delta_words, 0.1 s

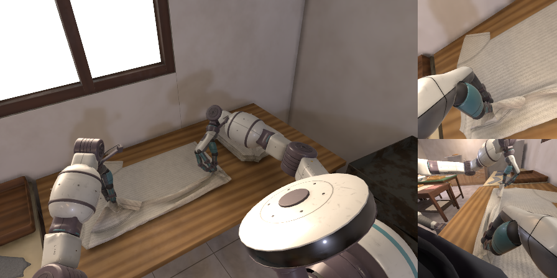R -13 891 1016, 31 80 -52, -88 4 -47, 0, tips 20 51 153, 31 60 154, 6 66 154. L -418 866 824, 29 87 -39, 52 -49 -70, 0, tips 20 -46 153, 30 -62 155, 7 -62 153. Base. Camera 962, -2 58 81, 100 3 0

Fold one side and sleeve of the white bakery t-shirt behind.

R left 4 down 8 away 6 tipnear 2 tipright 2t505534484i497479490m501489494 L left 6 down 15 away 11 tipnear 1 ccw 2 tipright 1 open 1t505467485i498523489m500509495 B500500500
